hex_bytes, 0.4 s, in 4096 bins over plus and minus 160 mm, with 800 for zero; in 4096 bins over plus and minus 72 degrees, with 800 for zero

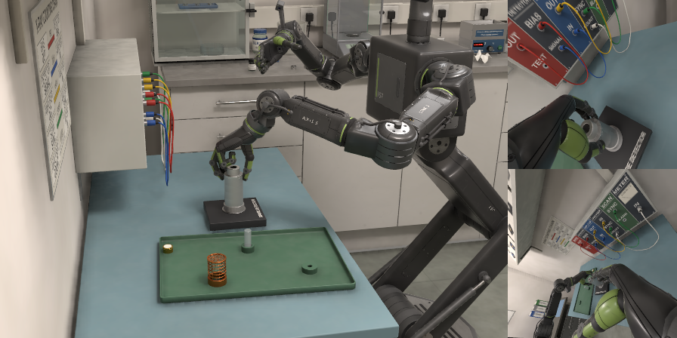R 73 374 1923, 30 6 -95, -92 27 -28, 96, tips 15 -12 123, 21 106 124, 4 106 125, -13 107 122, -28 104 102. L -51 602 1540, -1 100 -1, 96 0 -29, 38, tips 16 -19 124, 24 -71 125, 6 -74 125, -10 -42 56, -22 -41 52. Base. Camera 1519, 0 36 93, 100 0 0

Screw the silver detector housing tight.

8008008008008008000008008008008008008008008008008008008008008008008018178007FF7FCA8CC28800800800800800800800800800800800800800800800800800800
